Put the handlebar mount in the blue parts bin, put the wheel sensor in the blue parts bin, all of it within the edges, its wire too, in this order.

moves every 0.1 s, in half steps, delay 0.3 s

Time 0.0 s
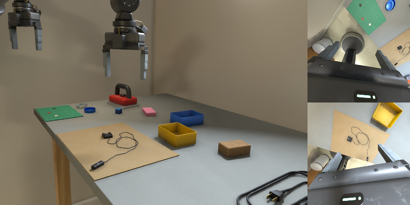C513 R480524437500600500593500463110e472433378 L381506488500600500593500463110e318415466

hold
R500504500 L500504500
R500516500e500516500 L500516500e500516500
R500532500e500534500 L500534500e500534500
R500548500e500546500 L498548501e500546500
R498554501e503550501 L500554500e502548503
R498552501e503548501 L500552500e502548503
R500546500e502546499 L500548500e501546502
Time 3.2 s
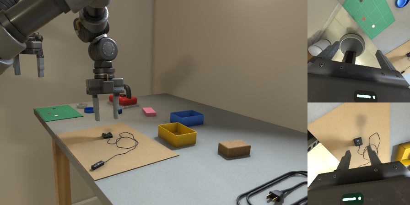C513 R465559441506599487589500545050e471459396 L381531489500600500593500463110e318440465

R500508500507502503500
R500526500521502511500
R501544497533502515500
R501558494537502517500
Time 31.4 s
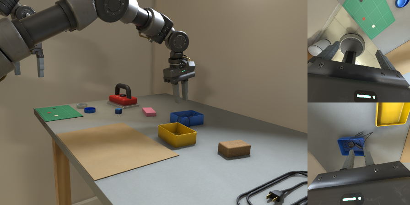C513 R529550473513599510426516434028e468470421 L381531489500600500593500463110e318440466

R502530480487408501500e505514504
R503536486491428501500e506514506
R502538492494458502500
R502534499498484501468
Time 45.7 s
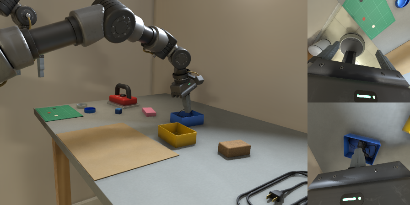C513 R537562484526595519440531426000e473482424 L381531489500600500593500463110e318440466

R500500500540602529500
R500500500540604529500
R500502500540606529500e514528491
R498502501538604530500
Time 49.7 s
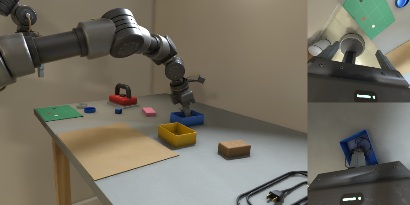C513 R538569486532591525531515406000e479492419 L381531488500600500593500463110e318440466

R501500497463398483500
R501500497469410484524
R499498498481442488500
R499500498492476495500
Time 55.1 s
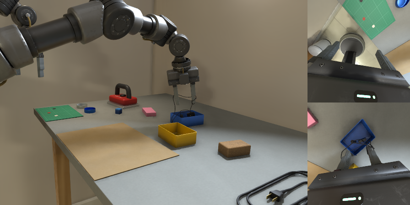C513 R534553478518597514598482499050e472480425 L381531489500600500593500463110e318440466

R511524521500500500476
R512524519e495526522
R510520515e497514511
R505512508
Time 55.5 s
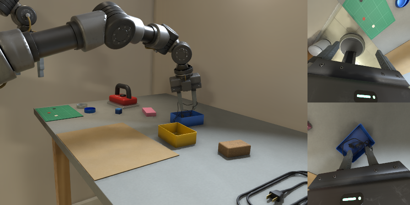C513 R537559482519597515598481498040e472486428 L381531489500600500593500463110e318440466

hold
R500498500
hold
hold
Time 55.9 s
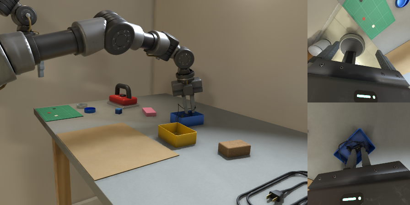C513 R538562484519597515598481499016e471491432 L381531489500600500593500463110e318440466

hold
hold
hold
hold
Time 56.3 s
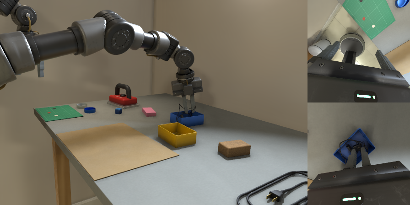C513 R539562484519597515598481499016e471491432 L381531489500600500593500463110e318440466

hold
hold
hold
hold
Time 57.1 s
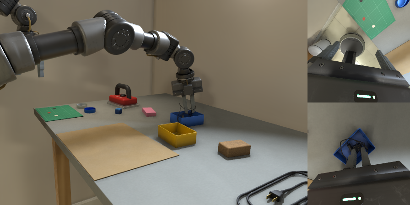C513 R539562484519597515598481499016e471491432 L381531489500600500593500463110e318440466

hold
hold
hold
hold
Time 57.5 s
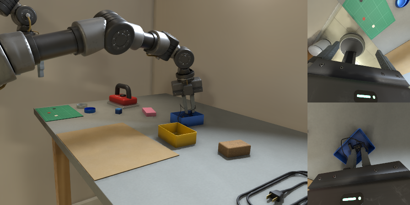C513 R539562484519597515598481499016e471491432 L381531489500600500593500463110e318440466

hold
hold
hold
hold
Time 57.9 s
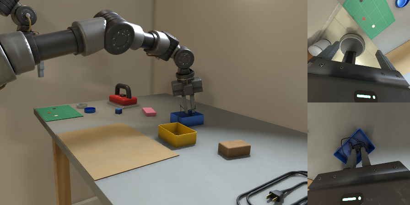C513 R539562484519597515598481499016e471491432 L381531489500600500593500463110e318440466

hold
hold
hold
R502500506502500499500
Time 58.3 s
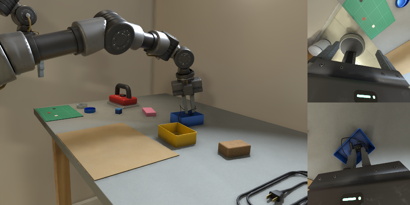C513 R539562484519597515598481499016e471491432 L381531489500600500593500463110e318440466

R503498512504500495500
R500490512504500495500
R497480507502500496500e499492498
R497476502502500496500
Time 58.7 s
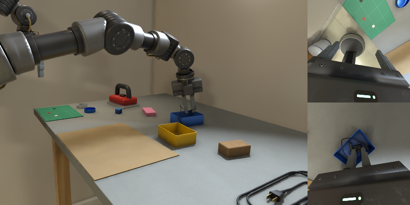C513 R539562485520597515598480498016e471491432 L381531489500600500593500463110e318440466

R497476502502500496500
R496476500502500496500
R496478500502500496500
R497486499
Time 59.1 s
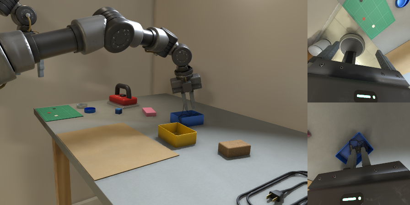C513 R539559486523596517597477498016e471489432 L381531489500600500593500463110e318440466

hold
hold
hold
hold
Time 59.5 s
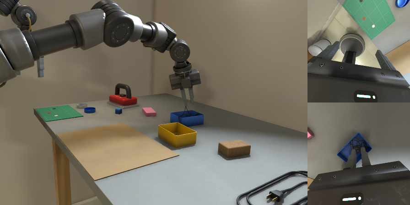C513 R538555486525595519597475498016e471485429 L381531488500600500593500463110e318440466

hold
R495490496493476497500
R491484494486448492500
R487482491479424489500
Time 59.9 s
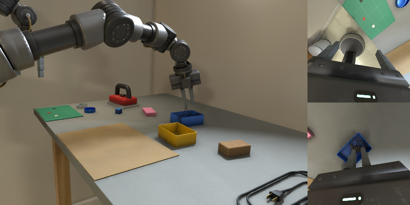C513 R538555486525595519597475498016e471485429 L381531489500600500593500463110e318440466

R483490487474408488503e494480494
R482494486472400489500e496486493
R482500486472398489504e497488492
R483502485475396490500e497486492
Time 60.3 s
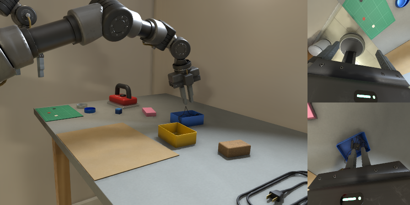C513 R537553485523596518592472529016e470481428 L381531489500600500593500463110e318440466

R482504486475394490500e497486492
R482504486477396491500e500488493
R483506487479396492500e498490494
R484512486479396492500e501498497
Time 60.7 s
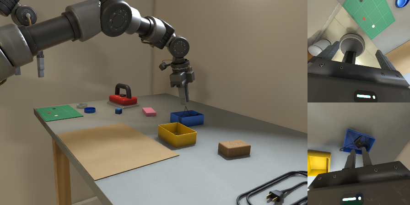C513 R533553482518597514538479590020e470478427 L381531489500600500593500463110e318440466

R488516489479394492503e501504502
R494520494480394494500e503514508
R499526498482400495500e504526514
R501536502486422497500e505532516
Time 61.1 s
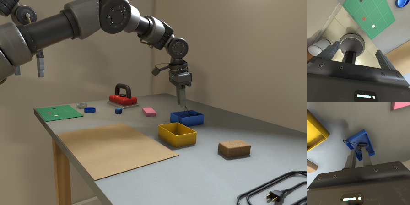C513 R529555479515598512466494594020e470477426 L381531489500600500593500463110e318440466

R504546502492450498500
R505544504497476499500
R504538502500492500477
R501520502500500500500
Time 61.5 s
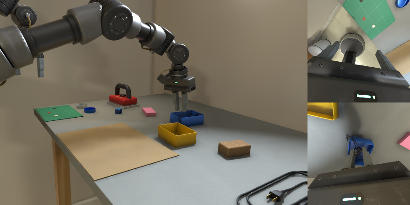C513 R529561479512599509418505557023e470481428 L381531489500600500593500463110e318440466

hold
hold
hold
R500500500
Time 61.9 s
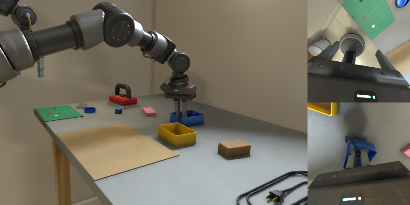C513 R530567479511599508414505551014e471486429 L381531489500600500593500463110e318440466

hold
hold
hold
R498480501
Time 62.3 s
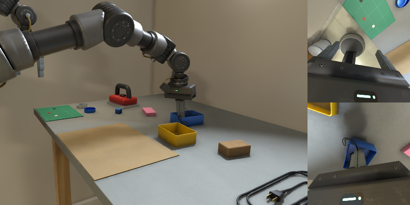C513 R530567479511599508414505551000e471486429 L381531489500600500593500463110e318440466

R497460499502506499500
R498444501507532500500
R501446502513562501500e500488493
R513458513518588503500
R521478522519600504500
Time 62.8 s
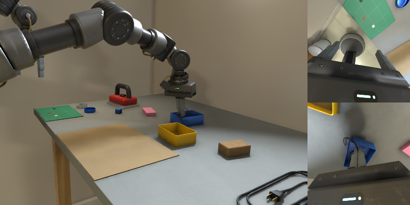C513 R530564480511599509415505552000e471483429 L381531489500600500593500463110e318440466

R526504526522602505500
R522528524519590504500e503538517
R516548511514558503500e510528501
R509554504508528502500e512516490
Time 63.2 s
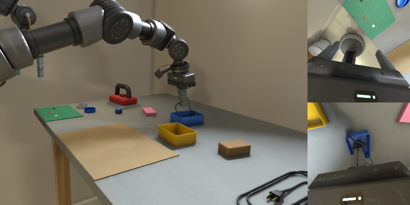C513 R532555482516598513455496589000e470484430 L381531488500600500593500463110e318440466

R503538498510542505500e512508485
R501518497515574509500e506502491
R501504497520596513500e505498492
R501502497523602514500
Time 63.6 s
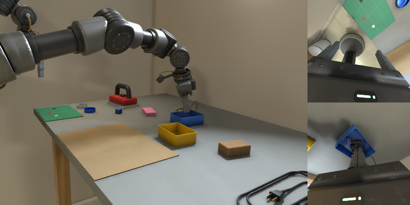C513 R535563485519597515498485599000e472490431 L381531489500600500593500463110e318440466

R501502497524604516500e506500491
R502506496524604516500
R502504496524604516500e505500492
R501504497524604516500e505500492
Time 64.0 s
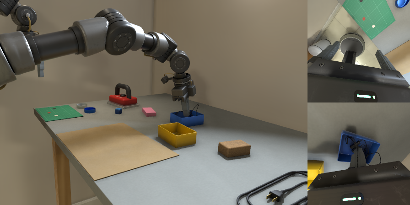C513 R536566484520597515555476580000e473491430 L381531489500600500593500463110e318440466

R501502497524604516500e503496493
R501504497525602517500
R500506496525602517500e506502491
R501506497525604517500e505500492
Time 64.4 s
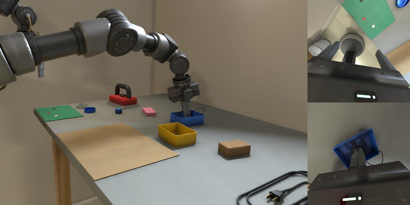C513 R536567484521596516595476518000e474491428 L381531489500600500593500463110e318440466

R499504498525604517500e503496493
R499504498525602517500
R499504498524594516500e506504494
R500504500520582513500e503500493
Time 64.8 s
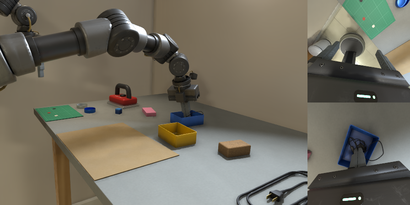C513 R537568483522596517584490447000e475491426 L381531489500600500593500463110e318440466

R500502500513550509500
R498500501505520504500
hold
hold
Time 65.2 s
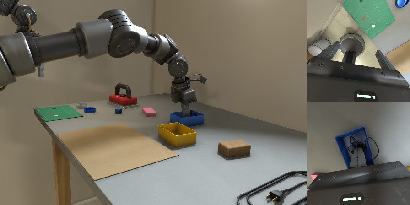C513 R536569483523596518533509406000e476492425 L381531489500600500593500463110e318440466

hold
R490500506
R480498513503498501500
R467498516511492510500
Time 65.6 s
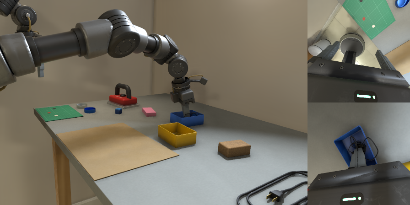C513 R536569483523596517524512404000e476492425 L381531489500600500593500463110e318440466

R464498511517486520500
R466500502521482522500
R470500498520484520500
R481500496
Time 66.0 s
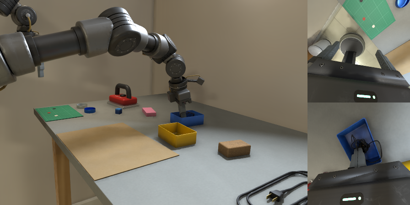C513 R532569485519596522527517405000e477491423 L381531489500600500593500463110e318440466

R490498499505496504500
hold
hold
hold
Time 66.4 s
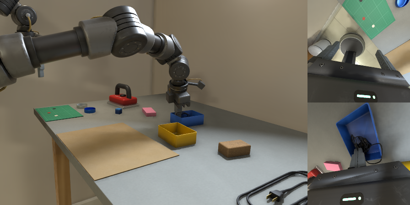C513 R527569485506594533532530410000e482491414 L381531488500600500593500463110e318440466

hold
R500500500
R502502499
hold
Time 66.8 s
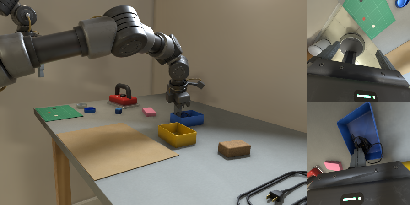C513 R527569485506594534533530411000e482491413 L381531489500600500593500464110e318440466

hold
hold
R502502496492472491500
R504502495484444479500
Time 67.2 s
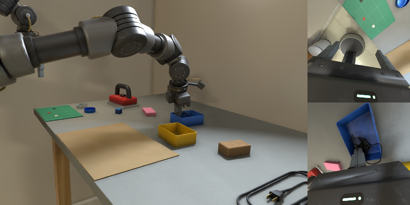C513 R527569485506594534533530411000e482491413 L381531489500600500593500463110e318440466

R506502494480424472500
R507502493480416472500
R508502490477414474500
R509502487476414477500
